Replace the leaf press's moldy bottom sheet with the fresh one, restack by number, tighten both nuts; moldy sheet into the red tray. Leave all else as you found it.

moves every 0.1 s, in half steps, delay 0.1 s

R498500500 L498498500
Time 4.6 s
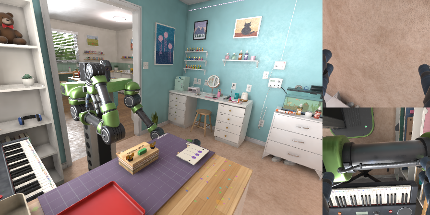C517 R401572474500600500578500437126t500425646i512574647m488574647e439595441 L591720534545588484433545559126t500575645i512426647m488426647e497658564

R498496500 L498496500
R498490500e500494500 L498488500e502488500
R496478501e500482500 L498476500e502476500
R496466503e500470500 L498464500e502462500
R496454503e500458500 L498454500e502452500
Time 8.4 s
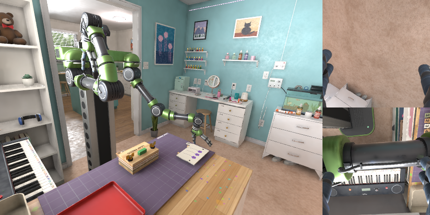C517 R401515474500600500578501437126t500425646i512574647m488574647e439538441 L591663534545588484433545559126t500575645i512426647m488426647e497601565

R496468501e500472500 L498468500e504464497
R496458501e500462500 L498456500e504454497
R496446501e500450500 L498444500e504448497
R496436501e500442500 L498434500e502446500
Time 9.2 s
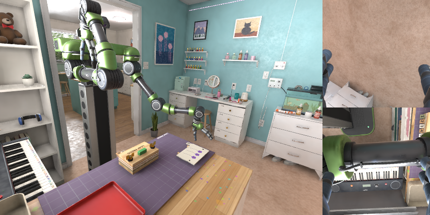C517 R401500474500600500578501437126t500425646i512574647m488574647e439523440 L591648534545588484433545559126t500575645i512426647m488426647e497588565

R498450500e500454500 L498448500e504446497
R496450501e500454500 L498448500e502446498
R496450501e500454500 L498448500e504446497
R496448501e500454500 L498448500e504446497
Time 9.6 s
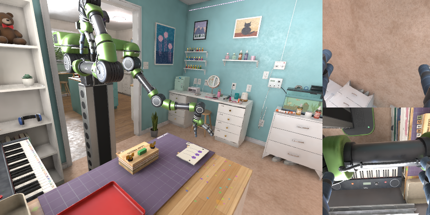C517 R401491474500600500578501437126t500425646i512574647m488574647e439514440 L591639534545588484433545559126t500575645i512426647m488426647e497579565

R496450501e500454500 L498448500e504446497
R498450500e500456500 L498448500e502446498
R496450503e500454500 L496448501e502446498
R496448503e500452500 L496446501e502446498
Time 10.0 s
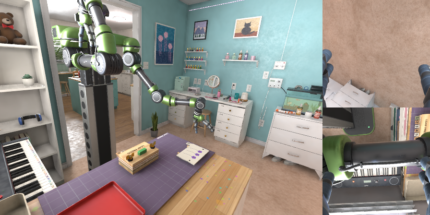C517 R401482474500600500578501437126t500425646i512574647m488574647e439505440 L591631534545588484433545559126t500575645i512426647m488426647e497570565

R496446503e500452500 L496446501e504446497
R498448500e500454500 L498446500e504446497
R498450500e500456500 L498448502e504446497
R498452500e500458500 L498450502e504446497
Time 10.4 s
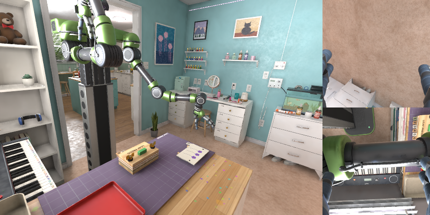C517 R401473474500600500578501437126t500425646i512574647m488574647e439496440 L591622534545588484433545559126t500575645i512426647m488426647e497562565

R496450501e500456500 L498448502e504446497
R496450501e500454500 L498448500e504446497
R496450501e500456500 L498448500e504446497
R496454501e500458500 L498452500e504446497
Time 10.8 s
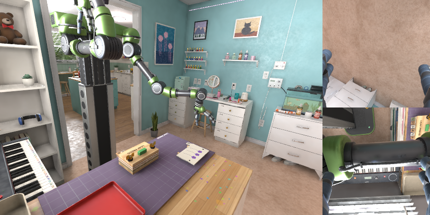C517 R401465474500600500578501437126t500425646i512574647m488574647e439488440 L591613534545588484433545559126t500575645i512426647m488426647e497553565

R496462503e500466502 L498460500e504446497
R496472503e500476502 L498470500e504454497
L496482501e504470497
R498492500
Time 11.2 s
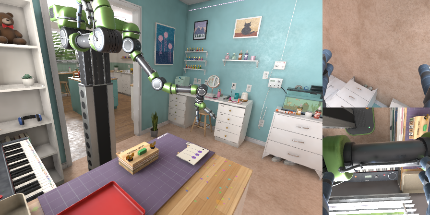C517 R401458474500600500578501437126t500425646i512574647m488574647e439481441 L591606534545588484433545559126t500575645i512426647m488426647e497544565

hold
L498496500
R496498501
hold
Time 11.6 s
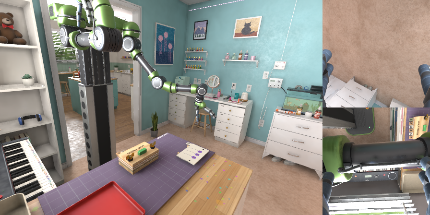C517 R401457474500600500578501437126t500425646i512574647m488574647e439480441 L591605534545588484433545559126t500575645i512426647m488426647e497543565

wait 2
R496500503502500500500
R499502504504500501500
R501504508507502503500
R504506510509502505500
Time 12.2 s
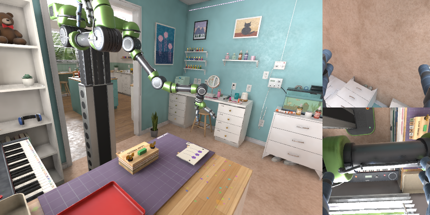C517 R401457474499600501578501437126t500425646i512574647m488574647e439481440 L591605534545588484433545559126t500575645i512426647m488426647e497543565

R506508513513504506500
R506510515517504507500
R509512519520504509500
R509514521522504511500
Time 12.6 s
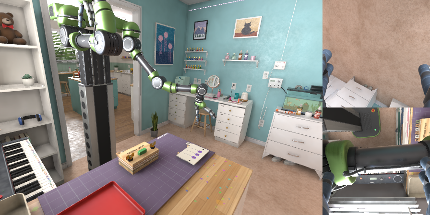C517 R402459476496600508576509436126t500425646i512574647m488574647e439485441 L591605534545588484433545559126t500575645i512426647m488426647e497543565

R510514523524502510500
R510514525528502512500
R511514529532500513500
R511514531536496513500
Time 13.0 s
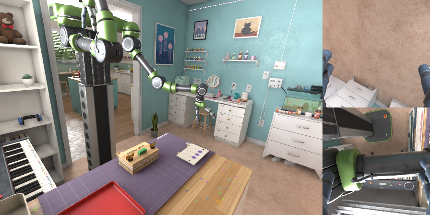C517 R404461480489597522574523437126t500425646i512574647m488574647e439494443 L591605534545588484433545559126t500575645i512426647m488426647e497543565

R507512531541492514500
R505510532545488513500
R501506532549486513500
R501502532554484512500
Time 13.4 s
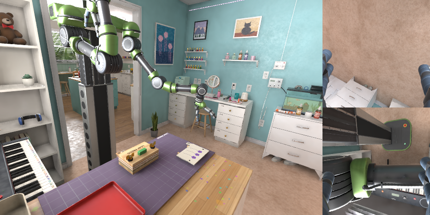C517 R406463486479588543573543448126t500425646i512574647m488574647e437507447 L591605534545588484433545559126t500575645i512426647m488426647e497543565

R499498533559484513500
R501496530563484514500
R502490528565488516500
R508486525568490518500
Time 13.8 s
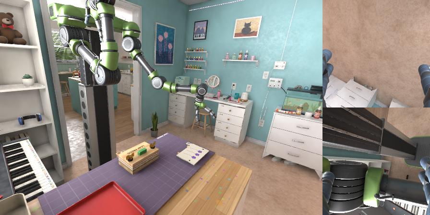C517 R406463492467566567572563473126t500425646i512574647m488574647e432523453 L591605534545588484433545559126t500575645i512426647m488426647e497543565

R511482521570494518500
R517480516572498519500
R524480508574504523500
R531480503575508525500
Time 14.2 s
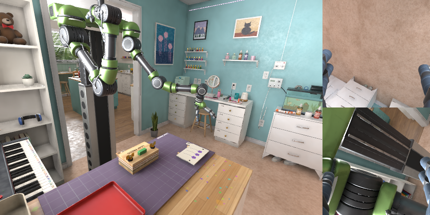C517 R408459496458530586565576506126t500425646i512574647m488574647e423539463 L591605534545588484433545559126t500575645i512426647m488426647e497543565

R540482496575512529500
R547486489576518531500
R556494481574522535500
R565502476573528539500
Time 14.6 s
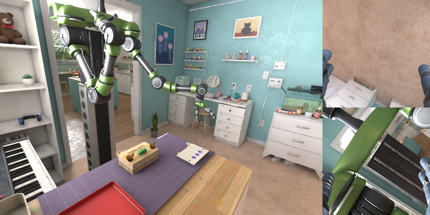C517 R414455496461488591554577533126t500425646i512574647m488574647e409553475 L591605534545588484433545559126t500575645i512426647m488426647e497543565

R572514471570530544500
R580530465566534548500
R583548463561538553500
R585566460556540558500
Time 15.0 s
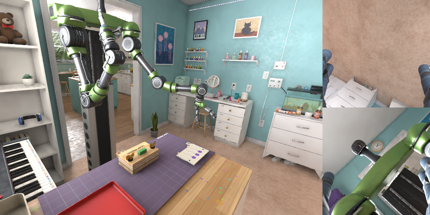C517 R429456491488439578541568560126t500425646i512574647m488574647e390564489 L591605534545588484433545559126t500575645i512426647m488426647e497543565

R585586460550542563500
R581606463545544566500
R576626468539544571500
R567646473534542574500
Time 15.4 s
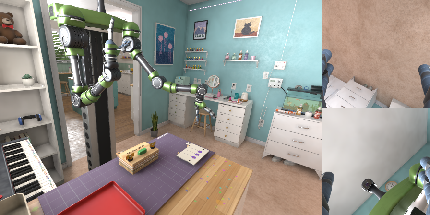C517 R445469484532422553533562571126t500425646i512574647m488574647e367567503 L591605534545588484433545559126t500575645i512426647m488426647e497543565

R554664482528540579500
R537680488521538582500
R521700495516534591500
R515716490517528599500
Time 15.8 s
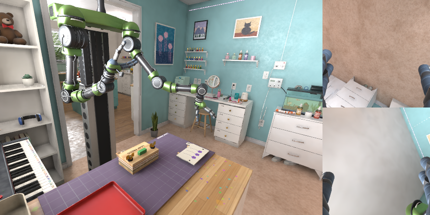C517 R457497480575440527522562575126t500425646i512574647m488574647e344563514 L591605534545588484433545559126t500575645i512426647m488426647e497543564

R519706477521520598500
R524674462526512587500
R527640449531508572500
R524618444534508564500
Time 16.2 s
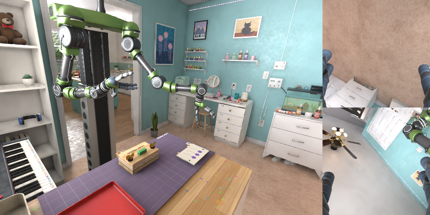C517 R461534476599489512497560580126t500425646i512574647m488574647e329556522 L591605534545588484433545559126t500575645i512426647m488426647e497543564

R514606445537508557500
R502600449537508555500
R489594453539510553500
R479590459538510551500
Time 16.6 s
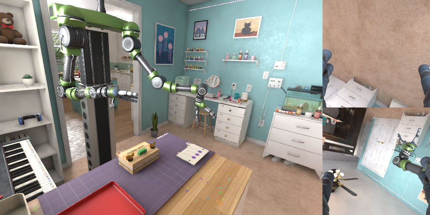C517 R465554467597522509483538591126t500425646i512574647m488574647e335559523 L591605534545588484433545559126t500575645i512426647m488426647e497543564

R470586462538512549500
R465580469538512549500
R458572476538512547500
R455564483537512543500
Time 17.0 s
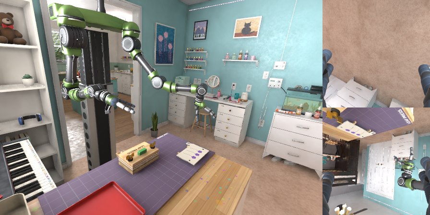C517 R461570460587548511481512597126t500425646i512574647m488574647e342561523 L591605534545588484433545559126t500575645i512426647m488426647e497543564

R449558488537514541500
R446550494536514539500
R445542498536514537500
R445536500536512535500
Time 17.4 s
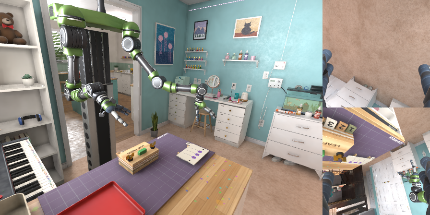C517 R453581457574565518489486598126t500425646i512574647m488574647e347563521 L591605534545588484433545559126t500575645i512426647m488426647e497543564

R448530504534512533500
R448524506531512532500
R451518510531510528500
R451512512528510526500
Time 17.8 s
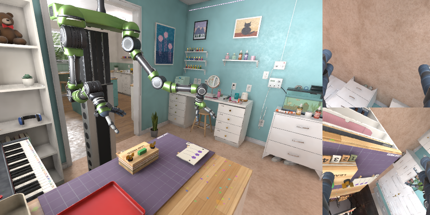C517 R444587458561575527501466594126t500425646i512574647m488574647e352564519 L591605534545588484433545559126t500575645i512426647m488426647e497543564

R453510513526510524500
R457506513524510523500
R461502512523508521500
R465500511521508517500
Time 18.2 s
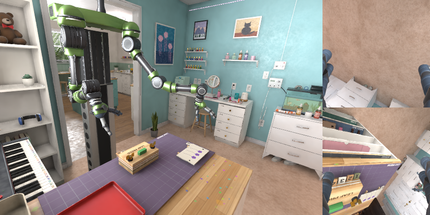C517 R436590460552578535513452587126t500425646i512574647m488574647e355565517 L591605534545588484433545559126t500575645i512426647m488426647e497543564

R469498511519508515500
R473498510516506514500
R475496510514506512500
R479496509514504510500
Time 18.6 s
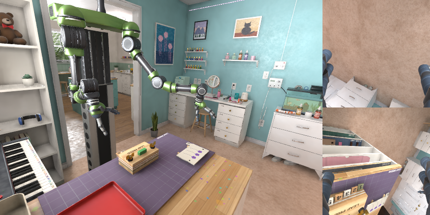C517 R430589461546578542523444580126t500425646i512574647m488574647e358566515 L591605534545588484433545559126t500575645i512426647m488426647e497543564

R483496507509504509500
R487498506507502507500
R490498504
R494498503502500502500
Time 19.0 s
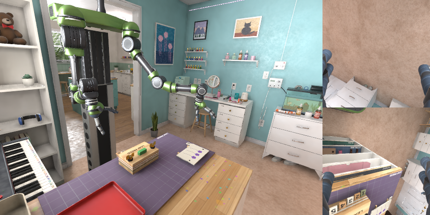C517 R427589463542578546528441576126t500425646i512574647m488574647e359566514 L591605534545588484433545559126t500575645i512426647m488426647e497543564

R496498501502500500500
hold
R498500500
hold
